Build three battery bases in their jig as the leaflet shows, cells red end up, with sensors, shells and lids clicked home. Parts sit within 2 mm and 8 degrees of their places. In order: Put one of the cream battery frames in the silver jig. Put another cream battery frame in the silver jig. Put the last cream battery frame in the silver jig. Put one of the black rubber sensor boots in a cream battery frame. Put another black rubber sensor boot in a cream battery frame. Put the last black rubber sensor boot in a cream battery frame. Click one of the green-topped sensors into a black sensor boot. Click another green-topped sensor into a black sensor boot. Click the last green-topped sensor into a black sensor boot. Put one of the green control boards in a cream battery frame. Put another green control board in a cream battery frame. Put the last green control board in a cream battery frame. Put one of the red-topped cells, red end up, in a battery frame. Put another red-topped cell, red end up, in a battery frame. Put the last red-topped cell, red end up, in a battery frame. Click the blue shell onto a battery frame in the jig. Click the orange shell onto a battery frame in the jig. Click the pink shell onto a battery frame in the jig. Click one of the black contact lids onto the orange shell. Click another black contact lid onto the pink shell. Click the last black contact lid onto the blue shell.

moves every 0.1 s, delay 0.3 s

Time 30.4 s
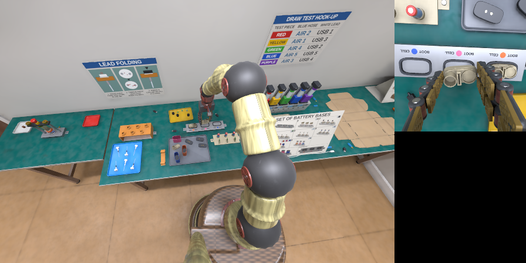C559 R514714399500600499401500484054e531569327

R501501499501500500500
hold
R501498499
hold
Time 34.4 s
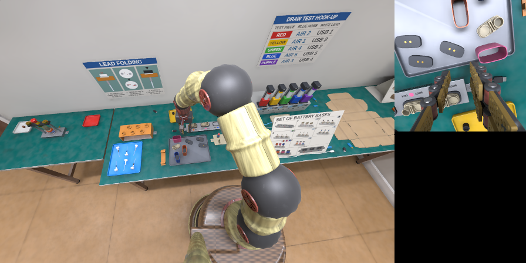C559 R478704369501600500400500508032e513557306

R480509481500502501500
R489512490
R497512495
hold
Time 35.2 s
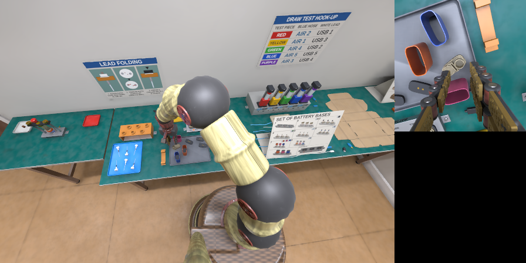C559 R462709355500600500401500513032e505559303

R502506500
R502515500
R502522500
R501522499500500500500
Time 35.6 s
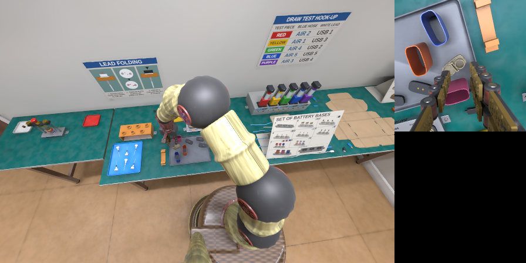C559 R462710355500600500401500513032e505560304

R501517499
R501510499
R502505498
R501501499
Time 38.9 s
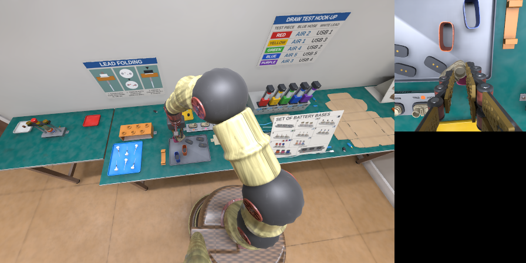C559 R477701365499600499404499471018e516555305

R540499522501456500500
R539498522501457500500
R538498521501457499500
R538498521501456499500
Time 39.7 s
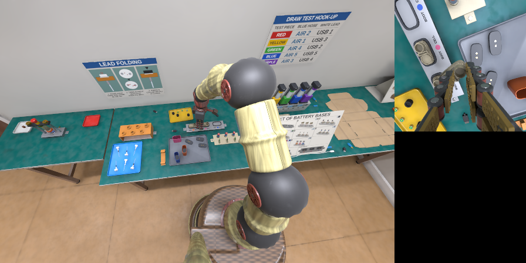C559 R511701385500600499504499400018e531557314

R544501524500458500500
R543506524501461500500
R538513521501467499500
R527520514501475499500
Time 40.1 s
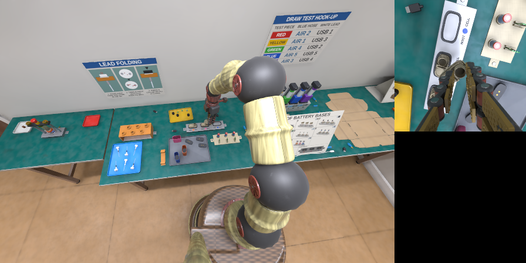C559 R526702393499600499555500416018e539560320

R515523507501482499500
R506521501501490499500
R502515499
R500507499
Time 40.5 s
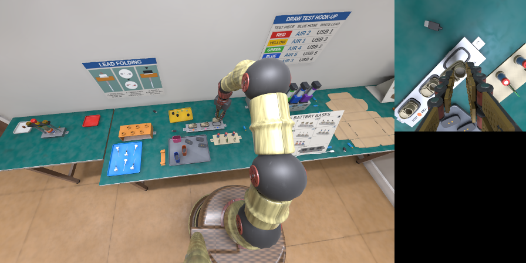C559 R538708401500600499585500447018e544566326

hold
hold
hold
R500500499500501501500
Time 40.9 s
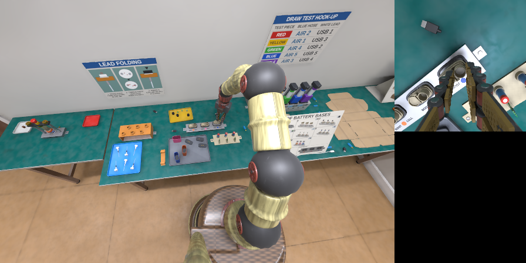C559 R539714402500600500588500452018e544569328

R499502499
R500504499500501500500
R500506498
R501506498
R501504499
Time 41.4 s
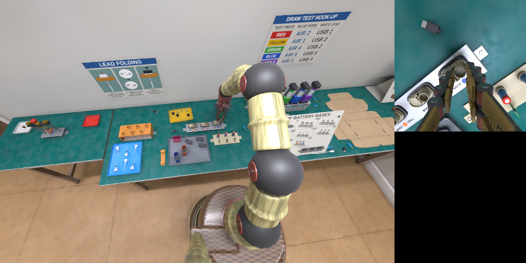C559 R539715402500600500587500451018e544570329

R501503500
R501503499
hold
hold
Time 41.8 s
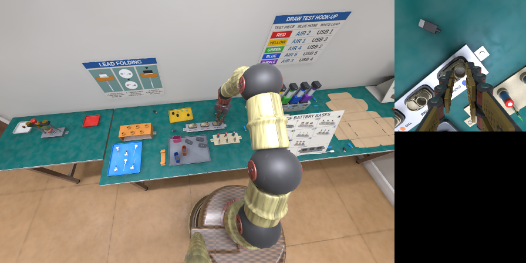C559 R539718401500600500587500451018e544571330

hold
R500500499500500501510
R501500499500500501507
hold
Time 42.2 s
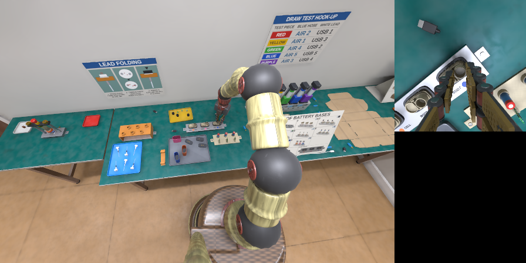C559 R539718402500600500587500451018e544572330

hold
hold
hold
hold
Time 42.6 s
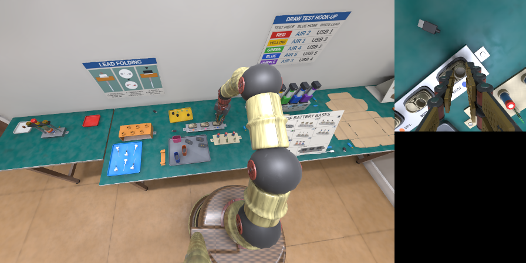C559 R539718402500600500587500451019e544572331

hold
hold
hold
R500488499500503500532
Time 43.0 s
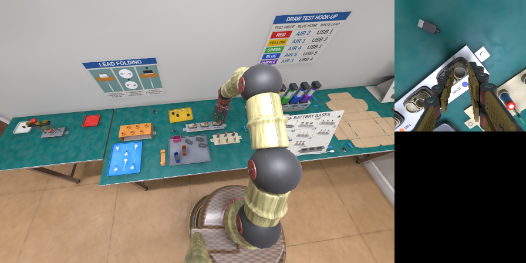C559 R539719402500600500587500451025e544572331

R498478500500508500500
R490471504500521500500
R481473505500534500500
R475480509500541500500
R473488510499543500500
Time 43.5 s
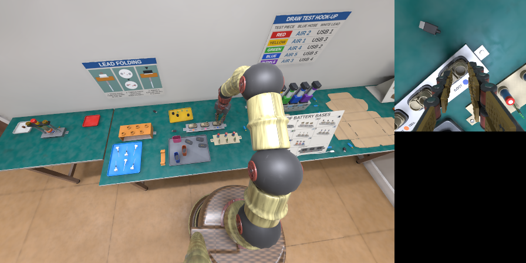C559 R538713402500600500583500444027e543568328

R474495509499543500500
R476497509500543500500
R478498507500543501500
R478498507501543501500
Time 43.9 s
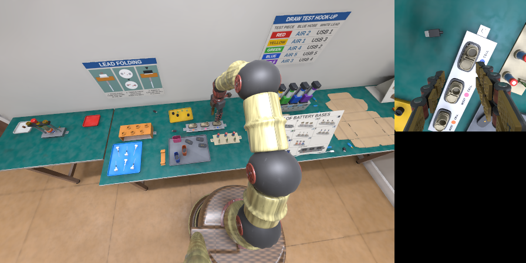C559 R528707406500600500538499408058e538568328

R478498507501543501500
R478498507500543500500
R479498507500544500500
R480499507500544501500
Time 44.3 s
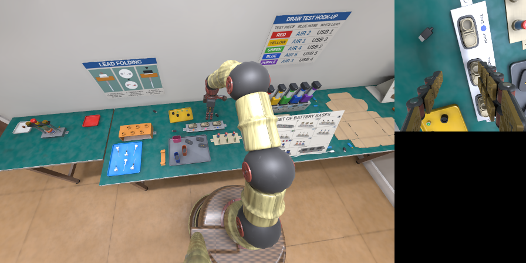C559 R518707409500600500478500402057e533570330

R479498507500543501500
R479498507500543501500
R479498507500543500500
R479498507500543500500
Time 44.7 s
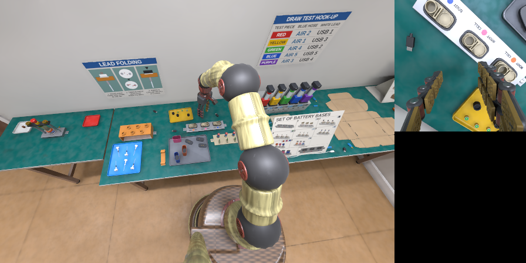C559 R509707412500600500425500434057e529573331

R478498507500543500500
R477498507501543501500
R476499508501543501500
R476500508500543501500
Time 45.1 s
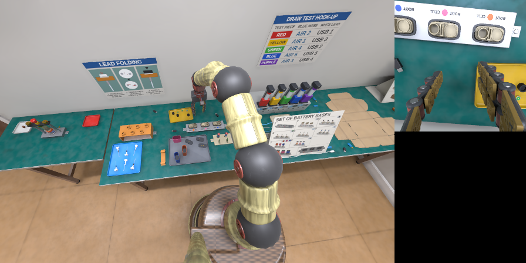C559 R499707416501600499400501497057e524577333

R474504509500543500500
R474509509500542500500
R479516507500536501500
R486521504501529501500
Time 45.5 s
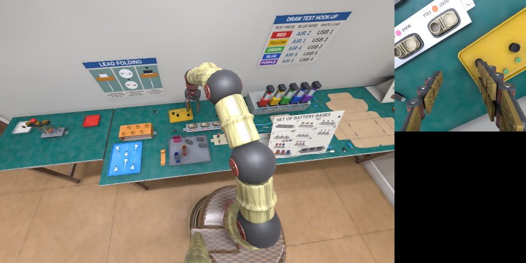C559 R490707420500600500413500549057e518582336

R495520501501517501500
R499514499
hold
R502501498
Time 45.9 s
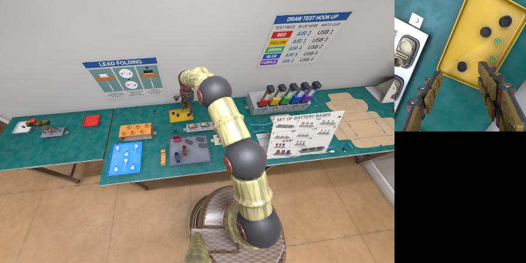C559 R482715422500600499445501584057e515590339

R501498499
R501499499500500500500
R501499499500500500475
R501500499
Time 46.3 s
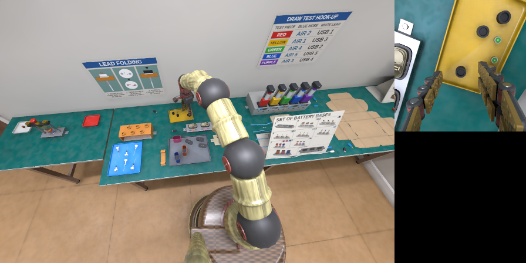C559 R482718422500600500447500585057e515591339

R501503499
R501511499
R501518499
R501515499
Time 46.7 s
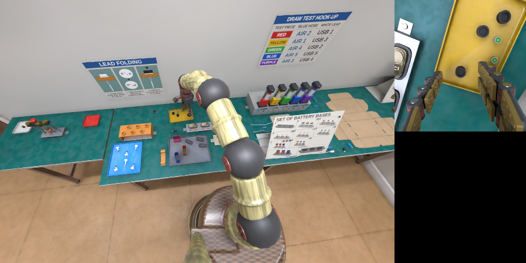C559 R482718422500600500447500585057e514592340

R501506499
R501499499
hold
hold
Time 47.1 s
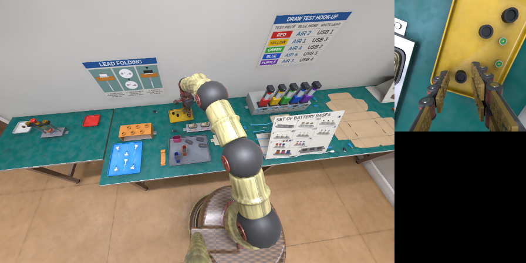C559 R482725422500600500447500585032e514596341

R501498500500500500483
hold
hold
hold
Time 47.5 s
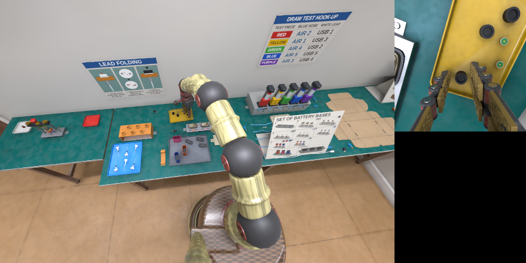C559 R482725422500600500447500585032e514596341

hold
hold
hold
hold
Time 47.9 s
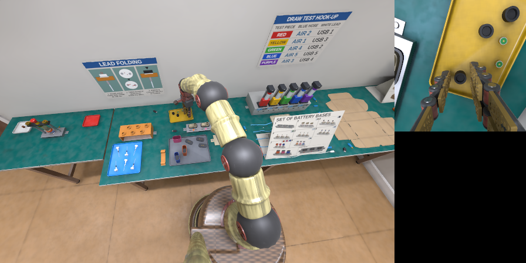C559 R482725422500600500447500585025e514596341

hold
hold
R501487498
R501475496
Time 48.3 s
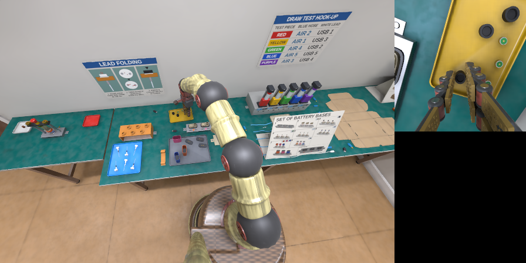C559 R482725423500600500447500585017e514596341

R502460490
R505456479500501500500
R508460466500502500500
R510472454
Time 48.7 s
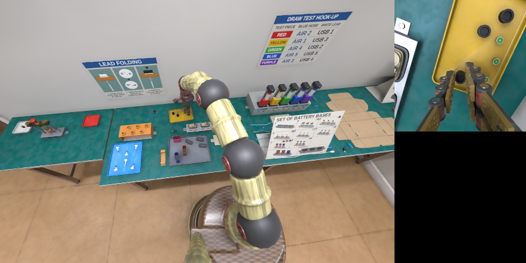C559 R483717421500600500447500585017e515589338

R510487450499502500500
R509498454
R508513466
R505522480499501499500
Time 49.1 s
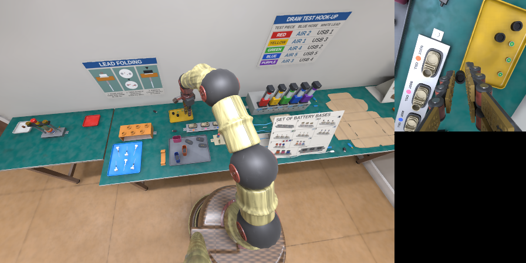C559 R486705405499600501449499586017e518572327

R503523491
R501516497499500500500
R501507498
hold
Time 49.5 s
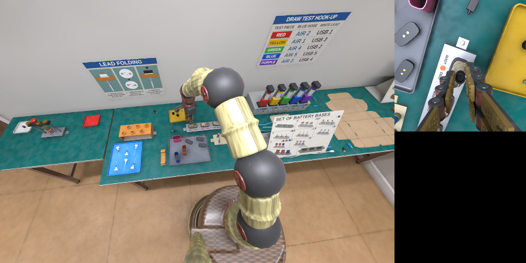C559 R488713396500600500450500587017e517571325

hold
hold
R502500499
R502501500
